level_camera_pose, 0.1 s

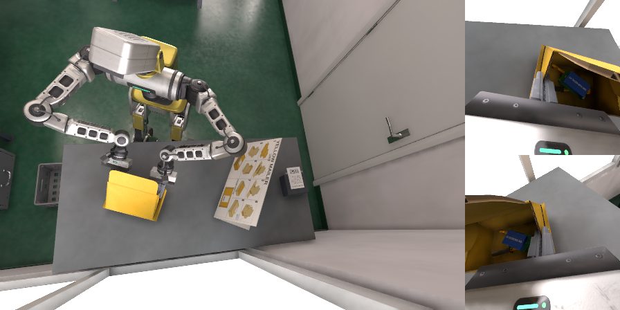R -312 1153 206, -19 57 -80, -97 2 25, 2. L -111 1153 157, -17 65 -74, -98 -2 21, 2. Base. Camera 1268, 18 94 30, 98 -19 0
R422788301481557420403502525002 L472788289483565426402498521002 B500500500

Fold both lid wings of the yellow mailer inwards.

R422788301481558421403502525000 L472788289483565426402499522026
